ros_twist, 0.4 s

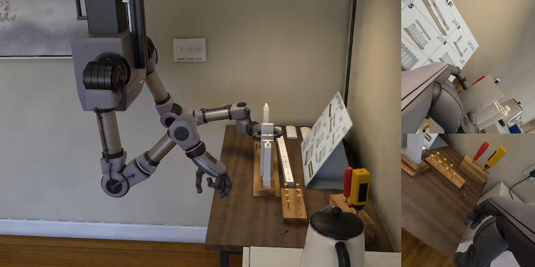R 369 -287 156, -13 -5 -99, 99 0 -13, 54, tips 15 12 124, 24 81 126, 5 81 125, -11 40 66, -27 38 59. L 551 136 160, -6 -100 2, -100 6 3, 26, tips 15 -19 108, 24 -76 110, 5 -45 62, -12 -43 56, -28 -41 51. Base. Camera 503 -1520 853, -12 92 -37, 99 12 -3

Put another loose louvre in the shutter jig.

right_twist: {linear: {x: 0.000, y: 0.000, z: 0.000}, angular: {x: 0.00, y: 0.00, z: 0.00}}
right_gripper: {position: 0.054}
right_thumb: {thumb_x: 0.000, thumb_y: 0.000, thumb_z: 0.000}
right_index: {index_x: 0.000, index_y: 0.000, index_z: 0.000}
right_middle: {middle_x: 0.000, middle_y: 0.000, middle_z: 0.000}
right_ring: {ring_x: 0.000, ring_y: 0.000, ring_z: 0.000}
right_little: {little_x: 0.000, little_y: 0.000, little_z: 0.000}
left_twist: {linear: {x: -0.001, y: -0.008, z: -0.004}, angular: {x: -0.02, y: 0.00, z: 0.00}}
left_gripper: {position: 0.010}
left_thumb: {thumb_x: 0.000, thumb_y: 0.000, thumb_z: 0.000}
left_index: {index_x: 0.000, index_y: 0.000, index_z: 0.000}
left_middle: {middle_x: 0.000, middle_y: 0.000, middle_z: 0.000}
left_ring: {ring_x: 0.000, ring_y: 0.000, ring_z: 0.000}
left_little: {little_x: 0.000, little_y: 0.000, little_z: 0.000}
cmd_vel: {linear: {x: 0.000, y: 0.000}, angular: {z: 0.000}}
